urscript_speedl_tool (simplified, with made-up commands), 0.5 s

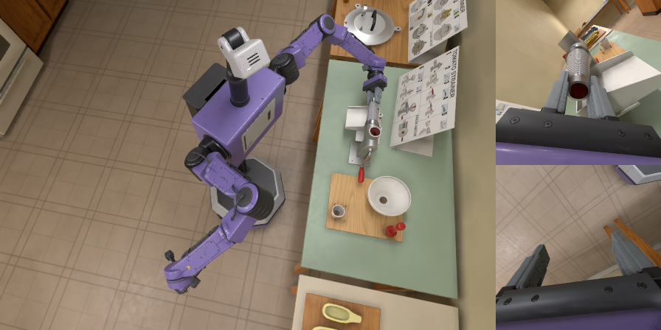R -263 1210 50, 0 100 0, 61 0 79, 94. L 498 1208 781, -20 0 -98, -56 82 12, 30. Base. Camera 1378, -5 93 38, 100 5 0

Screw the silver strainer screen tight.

right: speedl(in_tool([0.000, 0.000, 0.000, 0.00, 0.00, 0.00]), a=5)
right: rq_move(0)
left: speedl(in_tool([-0.001, 0.001, 0.000, -0.01, -0.01, 1.99]), a=5)
left: rq_move(254)
set_base([0.000, 0.000, 0.000])
